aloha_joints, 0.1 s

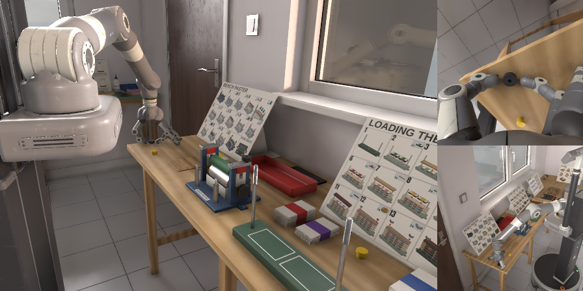R joints -80 73 -10 57 -4 60 65, 242 685 6, -1 0 -100, 98 -20 -1, 39, tips 0 -32 158, 30 125 157, 0 30 160, -30 122 159. Torso joints 755. Base. Camera 236 -723 463, 21 92 -32, 98 -22 2
[-1.392, 1.265, -0.170, 0.999, -0.066, 1.050, 1.126, 0.25, 0.000, -0.032, 0.158, 0.030, 0.125, 0.157, 0.000, 0.030, 0.160, -0.030, 0.122, 0.159, 0.755, 0.000, 0.000, 0.000]

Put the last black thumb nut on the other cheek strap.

[-1.392, 1.273, -0.169, 0.995, -0.064, 1.042, 1.130, 0.11, 0.000, -0.020, 0.157, 0.030, 0.125, 0.157, 0.000, 0.018, 0.160, -0.030, 0.124, 0.157, 0.755, 0.000, 0.000, 0.000]
